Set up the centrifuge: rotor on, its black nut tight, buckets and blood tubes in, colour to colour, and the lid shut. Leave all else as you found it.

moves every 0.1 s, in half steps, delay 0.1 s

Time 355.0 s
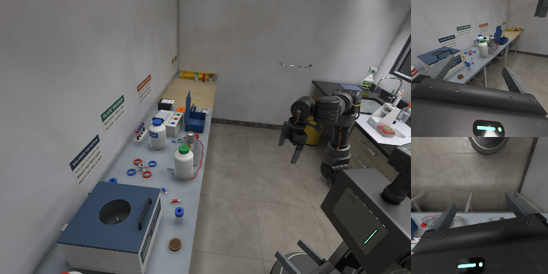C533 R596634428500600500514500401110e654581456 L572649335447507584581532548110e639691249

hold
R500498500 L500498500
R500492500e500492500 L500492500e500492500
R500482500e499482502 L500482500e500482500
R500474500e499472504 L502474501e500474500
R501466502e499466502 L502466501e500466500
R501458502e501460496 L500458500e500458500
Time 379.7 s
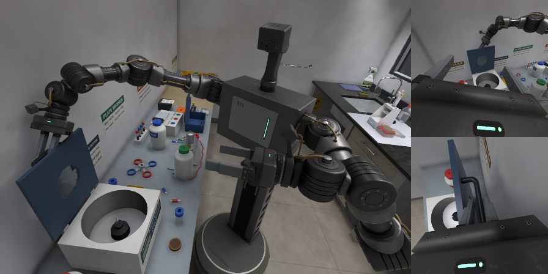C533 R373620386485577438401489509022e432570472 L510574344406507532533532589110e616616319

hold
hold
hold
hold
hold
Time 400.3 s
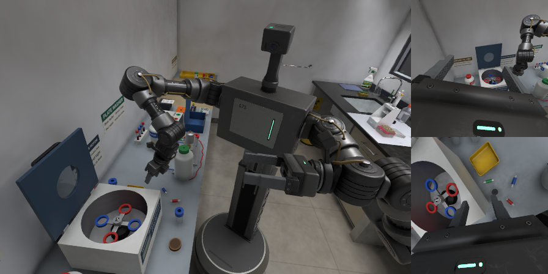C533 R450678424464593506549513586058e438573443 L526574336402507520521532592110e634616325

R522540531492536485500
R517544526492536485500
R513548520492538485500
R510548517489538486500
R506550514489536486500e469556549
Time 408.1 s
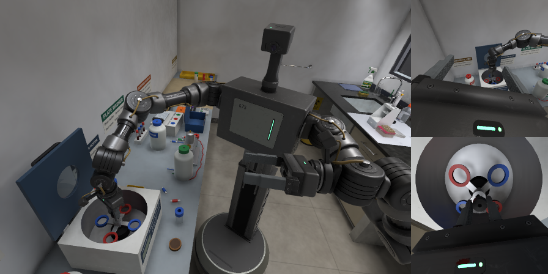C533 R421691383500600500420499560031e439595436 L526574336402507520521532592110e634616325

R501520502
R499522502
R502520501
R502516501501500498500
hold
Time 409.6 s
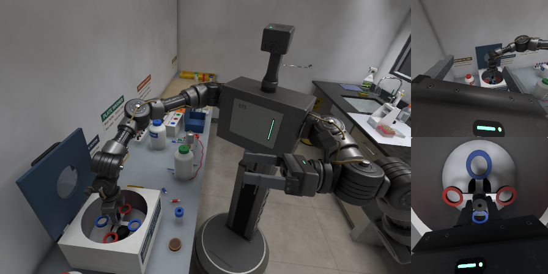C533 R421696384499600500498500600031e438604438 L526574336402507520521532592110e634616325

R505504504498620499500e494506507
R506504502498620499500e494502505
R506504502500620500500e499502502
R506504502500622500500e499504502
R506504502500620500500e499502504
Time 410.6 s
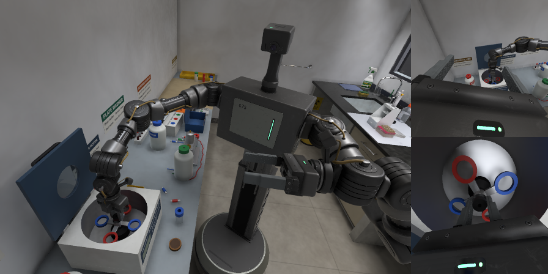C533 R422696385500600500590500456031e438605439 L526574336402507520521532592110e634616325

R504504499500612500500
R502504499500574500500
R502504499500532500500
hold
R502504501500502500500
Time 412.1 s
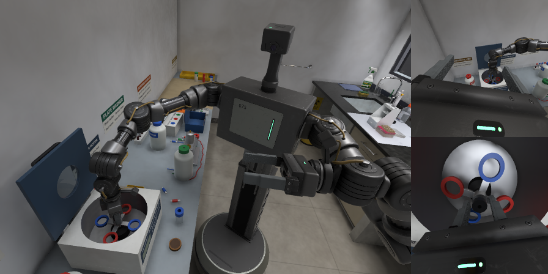C533 R422697384500600500562500421043e438606439 L526574336402507520521532592110e634616325

R500498500500380500500
R500498500500380500500e503470490
R500498500500382500500
R500500500500382500500
R500500500500382500500
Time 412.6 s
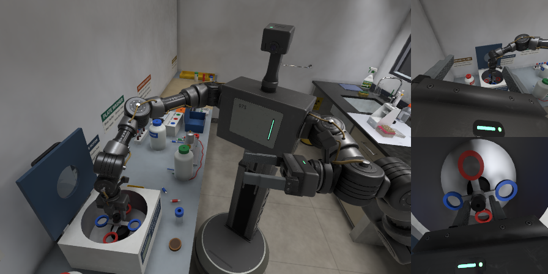C533 R422696384500600500600500502043e439600437 L526574336402507520521532592110e634616325

R500498500500380500500e501494498
R499498502500380500500
R499500502500382500500e498500501
R498500501500382500500e501502502
R500500500500380500500e499504502
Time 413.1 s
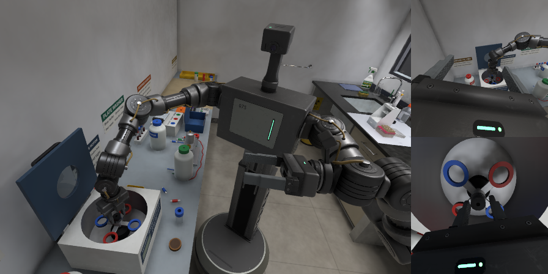C533 R422696384500600500550500587043e439598436 L526574336402507520521532592110e634616325

R500498500500380500500e498498499
R500500500501382498500e501500498
R498500499501382498500e501502498
R500498500500382500500e499500502 Le502498501
R500496500498382499500e495500503
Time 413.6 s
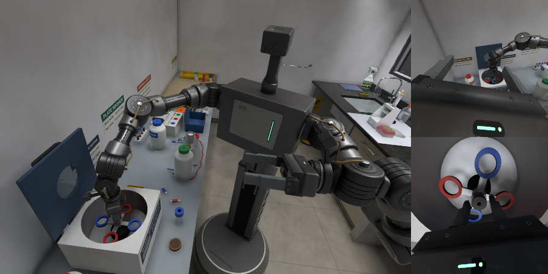C533 R422696384500600501451500587043e439598436 L526574336402507520521532592110e634617325

R499500502498380499500
R499504502500380500500e501504498
R501500498500380500500e501504498
R501498498500380500500e498502501
R500498500500380500500
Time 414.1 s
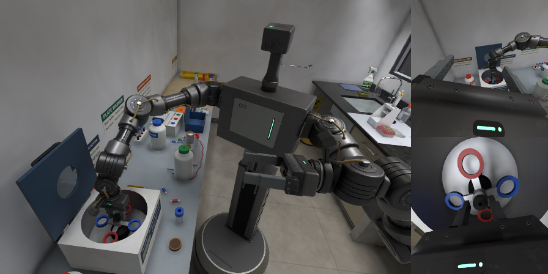C533 R422696384500600500400500504043e439598436 L526574336402507520521532592110e635616325

R499498502500382500500e498496499
R500498500500382500500e499500498
R499500502500382500500
R498500499501382498500
R498500499501406498500
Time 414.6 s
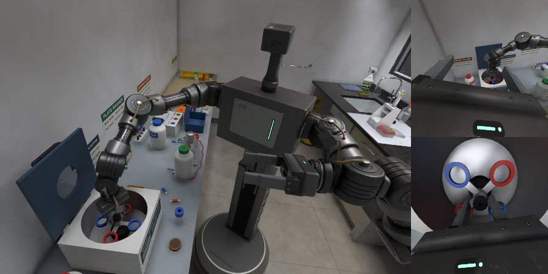C533 R422696384500600500446500416043e439597436 L526574336402507520521532592110e634616325

R500500500500450500500
R502498501500484500500
hold
R500500500500500500460
R500500500500502500460
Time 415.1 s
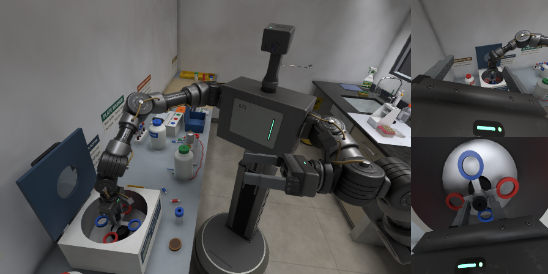C533 R422696384500600500486500401043e440594435 L526574336402507520521532592110e634616325

R500500500500502500460
R500500500500500500463
hold
hold
R499500502500524500500
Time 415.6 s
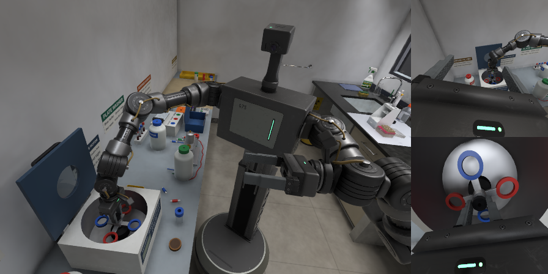C533 R422696384500600500485500401031e440594435 L526574336402507520521532592110e634616325

R500500500500568500500
R500500500500604500500
R499500502500618500500
R501500502500620500500
R501500502500620500500
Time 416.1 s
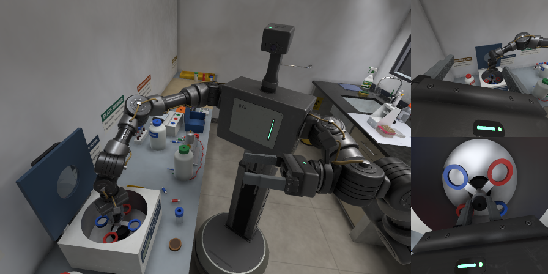C533 R422696384500600500425500434031e439598436 L526574336402507520521532592110e634616325

R501500502500618500500
R501500502502618501500
R501500502502618501500
R503500503502618501500e502514501
R503500503500618500500
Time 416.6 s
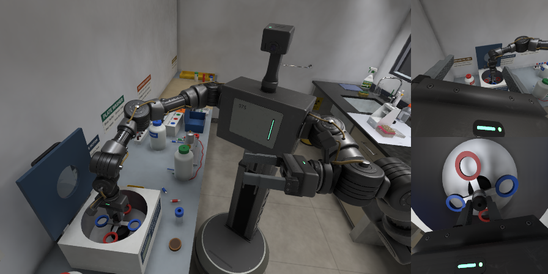C533 R421696384500600500408500540031e438605438 L526574336402507520521532592110e634616325

R503500503500618500500e498502501
R503500503502618501500e502500499
R504500501502620501500e504494495
R506500502502620501500
R506500502502618501500e503500497
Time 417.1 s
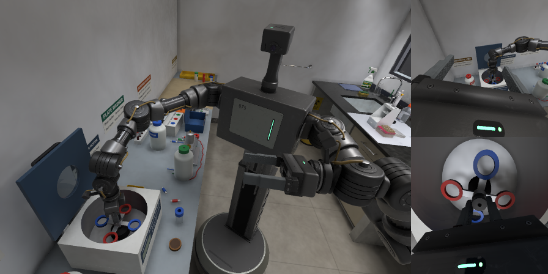C533 R421696384500600500487500599031e438605439 L526574336402507520521532592110e634616325

R506500502500618500500e501498498
R506500502501618498500e501494496
R504500499501620498500
R504500499501618498500e501502496
R504500499501620498500e502496499
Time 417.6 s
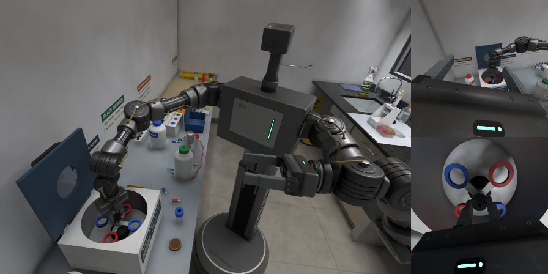C533 R421696384500600500578500563031e438606439 L526574336402507520521532592110e635616325

R504500499500620500500
R504500499500618500500e500506500
R502500499501618498500e503500497
R502500499500618500500e502498499
R502500499500620500500e502500501
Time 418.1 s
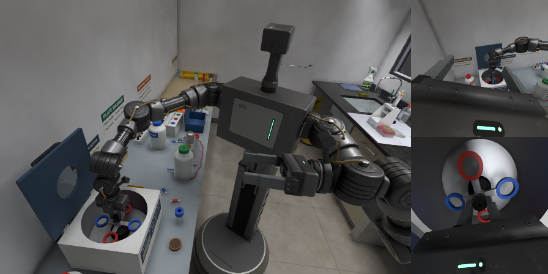C533 R421696384500600500597500476031e438606438 L526574336402507520521532592110e634616325

R502500499498620499500
R502500499500620500500e501512502
R501500498500594500500
R501500498500552500500
hold
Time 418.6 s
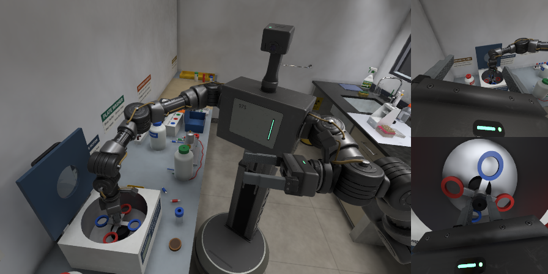C533 R422696384500600500540500408031e438607438 L526574336402507520521532592110e634616325

R500500500500502500500
hold
R500500500500500500512
hold
hold
hold
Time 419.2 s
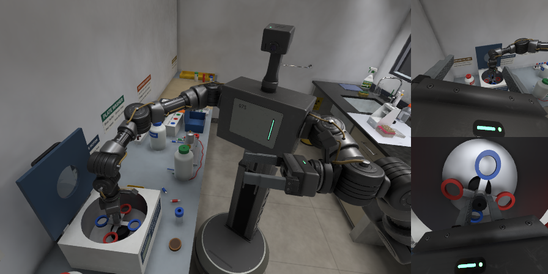C533 R422696384500600500537500407043e438608438 L526574336402507520521532592110e634616325

R500500500500492500500
R500500500500454500500
R500500500500412500500
R500500500500388500500
R500498500498382499500e497472497
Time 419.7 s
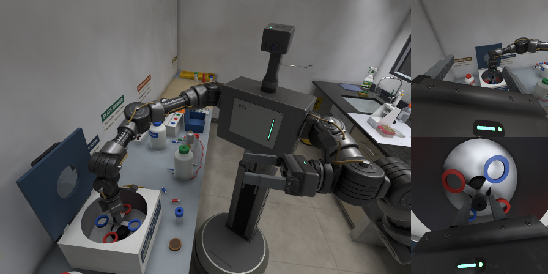C533 R422696384500600500577500436043e438606438 L526574336402507520521532592110e634616325

R502498501500382500500
R501498502500380500500
R502500501500382500500
R500500500500382500500
R500500500500382500500
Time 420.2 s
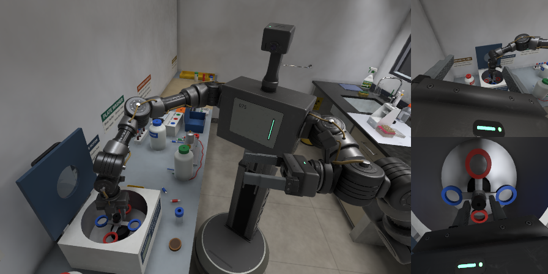C533 R422696384500600500597500523043e439601437 L526574336402507520521532592110e635616325

R500500500500382500500e501488496
R500498500500382500500e499494498
R499500502500380500500e499500502
R498500501500380500500e500498500
R499500502500380500500e498502501
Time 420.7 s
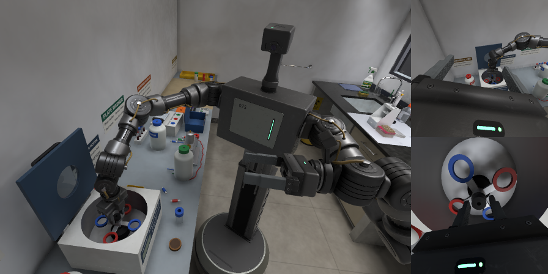C533 R422696384500600500531500595043e439598437 L526574336402507520521532592110e635616325

R500500500500380500500e499504502
R500498500500382500500e498502501
R500500500500382500500
R500498500500380500500e500498500
R500500500500380500500e500502500
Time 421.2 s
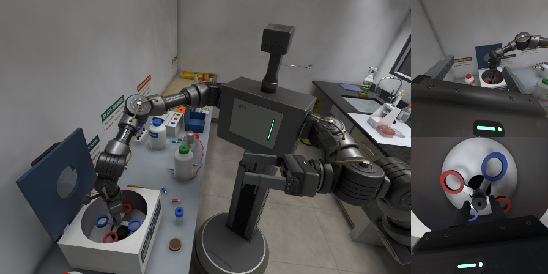C533 R422696384500600500434500575043e439598437 L526574336402507520521532592110e634616325

R500502500501382498500e501506498
R500500500500382500500
R500498500500382500500e498500499
R500498500500382500500e499506502
R501502502500382500500e498508501
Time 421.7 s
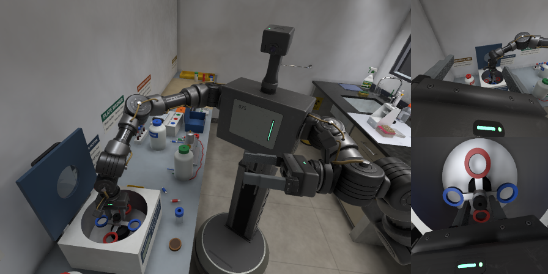C533 R422696384500600500404500473043e439598437 L526574336402507520521532592110e634616325

R499502502500382500500
R500500500500380500500e502492499
R500500500501382498500
R500498500501390498500
R500496500500426500500
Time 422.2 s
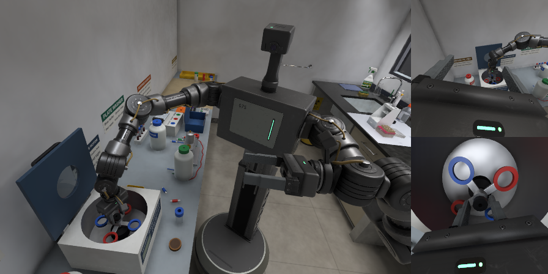C533 R422696384500600500472500404043e440596436 L526574336402507520521532592110e635616325

R502500501500468500500
hold
R500500500500500500460
R500500500500502500460
R500500500500502500460
hold
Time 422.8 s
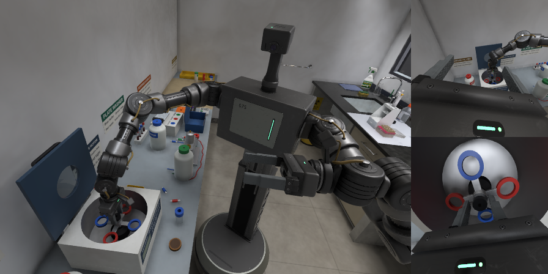C533 R422696384500600500486500401042e440595435 L526574336402507520521532592110e635616325

R499500502500500500490
R499500502500500500490
R499500502500508500490
R500500500500546500500
R500500500500588500500
R500500500500612500500
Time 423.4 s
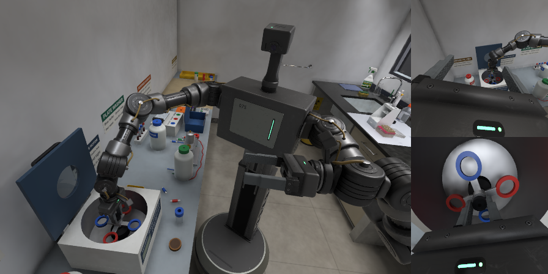C533 R422696384500600500466500406031e440597436 L526574336402507520521532592110e635616325

R499500502500618500500
R501500502500618500500
R501500502500618500500
R501500502500618500500
R501500502502618501500
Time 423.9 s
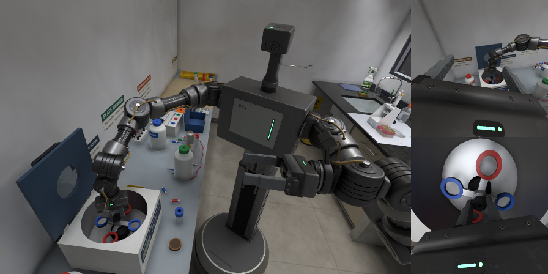C533 R421696384500600500402500479031e438603438 L526574336402507520521532592110e635616325

R503500503502620501500
R503500503502620501500e502508501
R503500503502618501500
R503500503502618501500e502498499
R505500504502618501500e502496501
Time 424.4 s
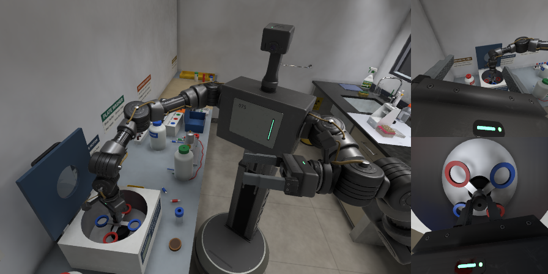C533 R421696384500600500432500573031e438606438 L526574336402507520521532592110e635616325

R506500502502618501500e502498499
R506500502502620501500e503500497
R506500502502620501500e504498499
R506500502502618501500
R506500502500618500500e501502498
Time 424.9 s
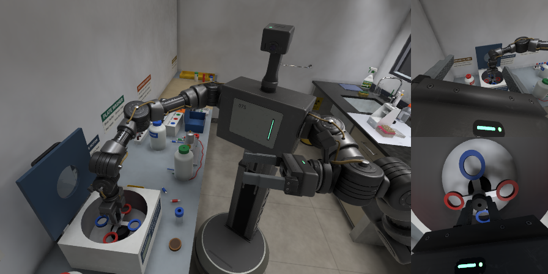C533 R421696384500600500527500596031e438606439 L526574336402507520521532592110e634616325

R504500499501620498500e503498497
R504500499501620498500e502498492
R504500499500618500500e499502496
R504500499500618500500e500496500
R504500499500618500500e502496501
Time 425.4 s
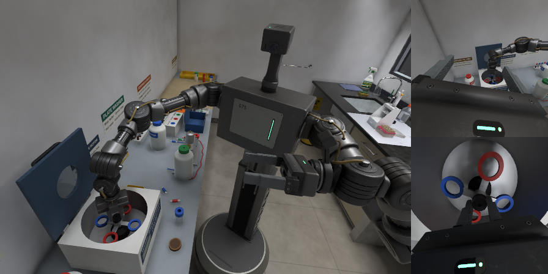C533 R421696384500600500597500526031e438606438 L526574336402507520521532592110e634616325

R502500499500618500500
R502500499500618500500e502502499
R502500499500620500500e501498496
R502500499500620500500
R501500498500612500500e502510501
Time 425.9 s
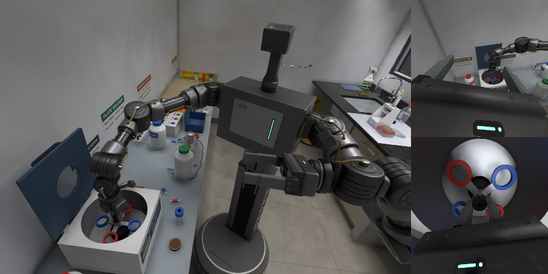C533 R422697384500600500579500439031e438606438 L526574336402507520521532592110e635616325

R501500498500572500500
R500500500500530500500
hold
hold
R500500500500500500512
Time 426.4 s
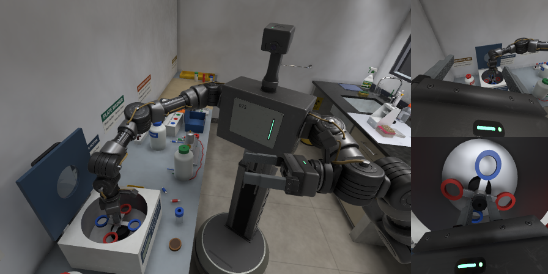C533 R422697384500600500537500407031e438607438 L526574336402507520521532592110e635616325

hold
hold
hold
R500500500500492500500
R500500500500454500500
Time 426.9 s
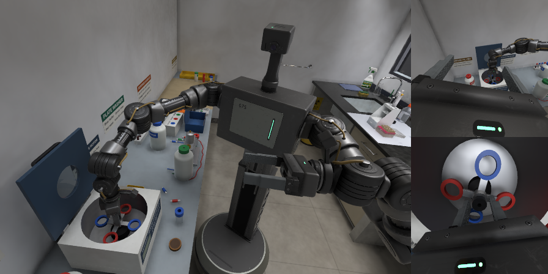C533 R422697384500600500537500407043e438607438 L526574336402507520521532592110e635616325

R500498500500412500500
R500498500500388500500
R500498500500382500500e501474496
R501500502500380500500
R502500501500382500500
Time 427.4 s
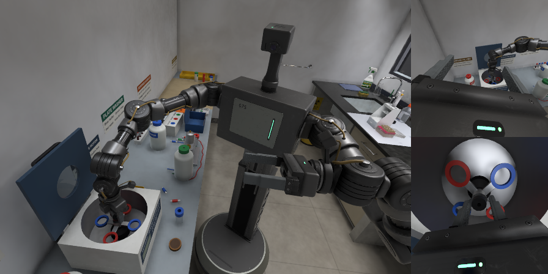C533 R422697384500600500588500453043e439604437 L526574336402507520521532592110e635616325

R500500500500382500500
R500500500500380500500
R500498500501382498500e501488498
R500498500501382498500
R499500502500382500500e500496500
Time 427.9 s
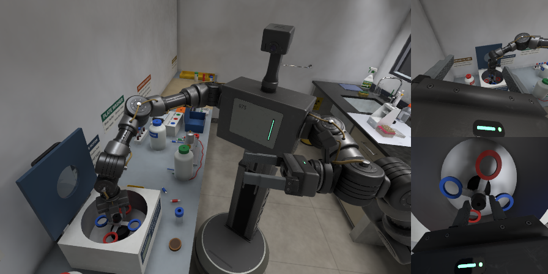C533 R422697384500600500580500560043e439599436 L526574336402507520521533592110e634617325

R500496500498380499500e497500503
R499500502500382500500
R499502502500382500500e501502498
R500500500500380500500e500502500
R500500500500380500500e498500501
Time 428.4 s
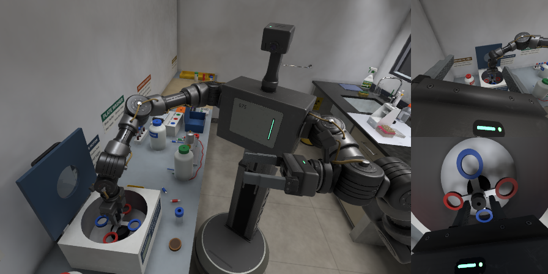C533 R422696384500600500491500600043e439598436 L526574336402507520521532592110e635616325

R500500500500382500500e498502499
R500500500500382500500e500504500
R500498500500382500500
R499498502500380500500e499496502
R500498500501380498500e497502503
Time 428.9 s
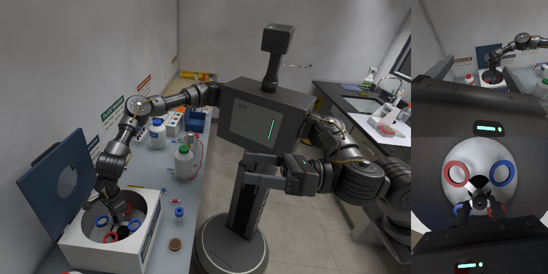C533 R422696384500600500410499543043e439598436 L526574336402507520521532592110e634616325

R500500500501380498500e498504501 Le498500499
R500500500500380500500e500500500
R500498500498380499500e498496501
R501502502500382500500e498502499
R500500500500382500500
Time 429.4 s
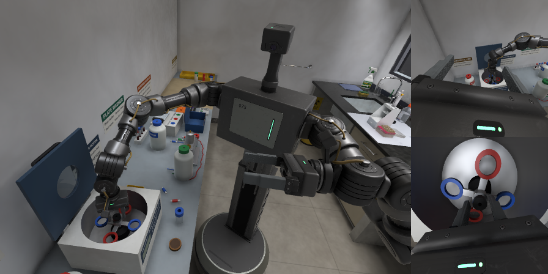C533 R422696384500600500411500453043e439598436 L526574336402507520521532592110e635616325

R500500500500382500500
R500498500501388498500
R500498500501428498500
R500498500500468500500
hold
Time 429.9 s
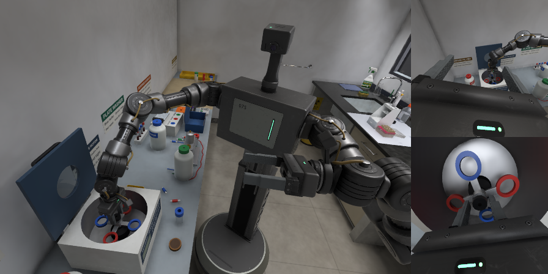C533 R422696384500600500483500401043e440595435 L526574336402507520521532592110e635616325

R499500502500500500460
R500500500500502500460
R500500500500500500461
hold
R499500502500508500500
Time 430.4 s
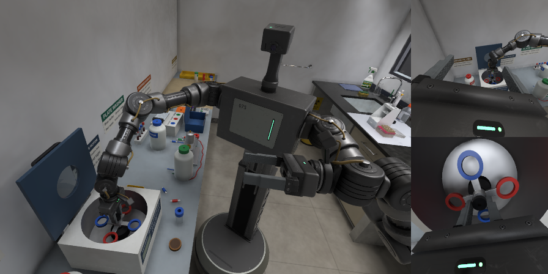C533 R422696384500600500486500401031e440594435 L526574336402507520521532592110e635616325

R500500500500546500500
R500500500500588500500
R500500500500614500500
R501500502500618500500
R501500502500618500500
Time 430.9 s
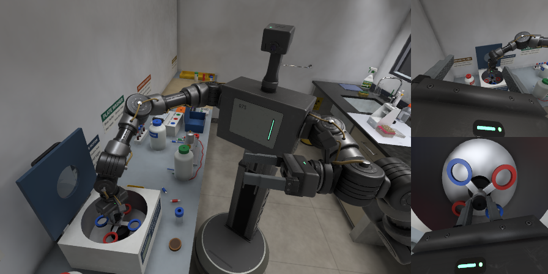C533 R422696384500600500440500420031e439598436 L526574336402507520521532592110e635616325

R501500502500620500500
R501500502500618500500
R501500502502620501500
R503500503502620501500
R503500503500618500500e497514503
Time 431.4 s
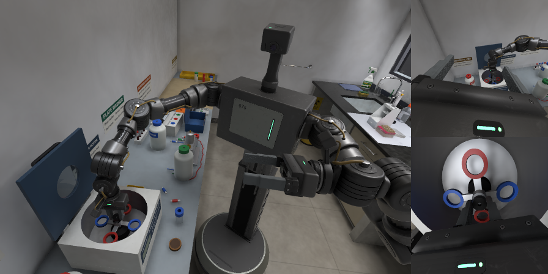C533 R421696384500600500401500510031e438604438 L526574336402507520521532592110e635616325

R503500503500618500500e498504501
R503500503500620500500e498500499
R504500501500618500500e501498498
R504500501500618500500
R506502502500620500500e500502500
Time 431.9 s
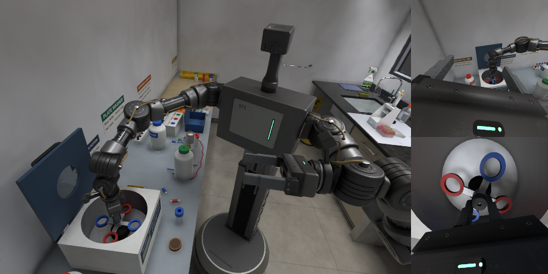C533 R421696384500600500457500590031e438605438 L526574336402507520521532592110e634616325

R506502502500620500500e499500498
R504502501501620498500e501494496
R504502501501618498500
R504502499500618500500e501506498
R504502499500618500500e501502498
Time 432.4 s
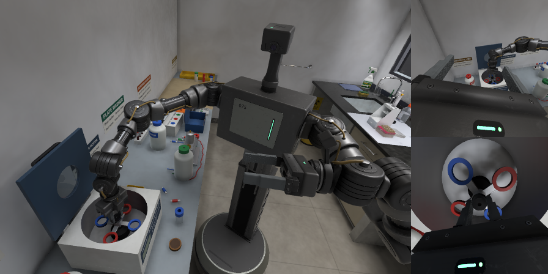C533 R421696384500600500564500577031e438606439 L526574336402507520521532592110e635616325

R504502499501620498500e503496497
R504502499500620500500
R504502499500618500500e500502500
R502502499500618500500e502498499
R502502499500620500500
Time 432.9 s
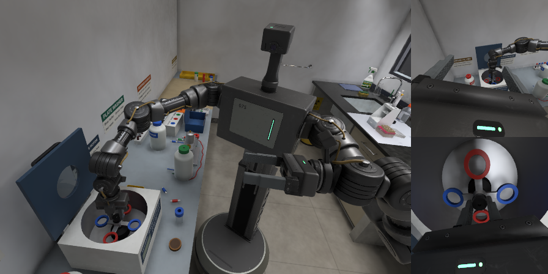C533 R421696384500600500600500496031e438606438 L526574336402507520521532592110e635616325

R502502499500620500500e502502499
R502502499500620500500
R502502499500610500500
R501502498500572500500
R500502500500532500500
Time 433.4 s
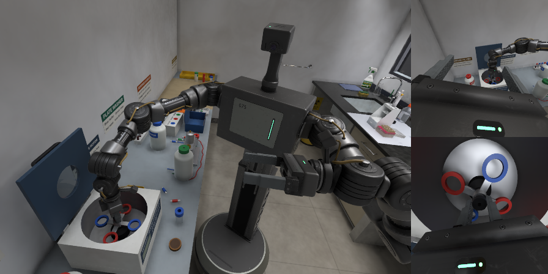C533 R422696384500600500549500413031e438607438 L526574336402507520521532592110e635616325

hold
hold
hold
R500502500500498500512
hold
hold
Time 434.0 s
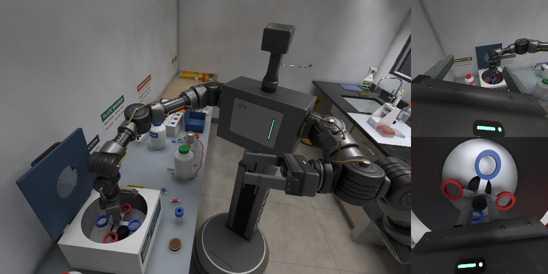C533 R422696384500600500536500407031e438608438 L526574336402507520521532592110e635616325

hold
R500498500500476500500
R500498500500436500500e500484500
R500498500500402500500
R500500500500388500500
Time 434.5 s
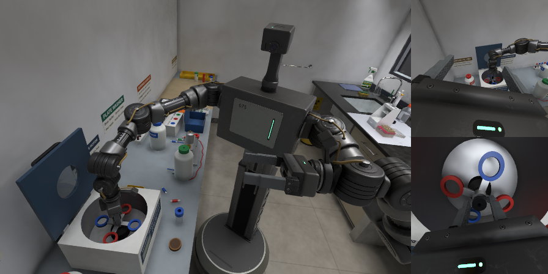C533 R422697384500600500561500421043e438606438 L526574336402507520521532592110e635616325

R500498500500386500500e501472496
R502500501500388500500
R500498500500386500500
R502500501501386498500
R500500500500386500500
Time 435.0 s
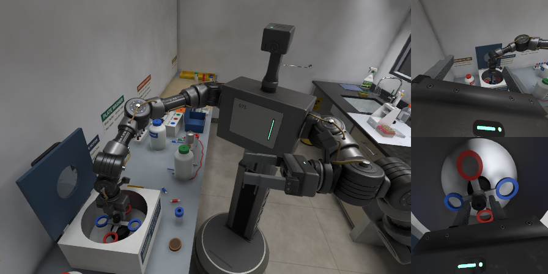C533 R422697384500600500600500496043e439601437 L526574336402507520521532592110e635616325

R500502500500388500500
R499500502500388500500e500494500
R499500502500388500500e497506503
R499500502500388500500
R500500500500386500500e500502500
